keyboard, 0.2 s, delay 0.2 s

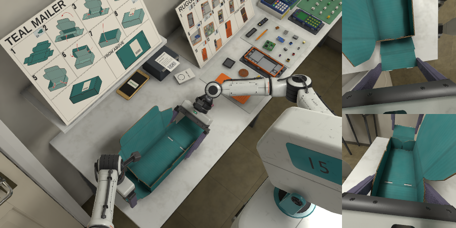R 15 1263 550, -55 57 -61, -74 0 67, 125. L -174 1202 343, -1 100 -1, 74 0 -67, 113. Base. Camera 2100, 0 88 48, 100 0 0

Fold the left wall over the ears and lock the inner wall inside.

R> x4 L> d1 r1 w1 z15
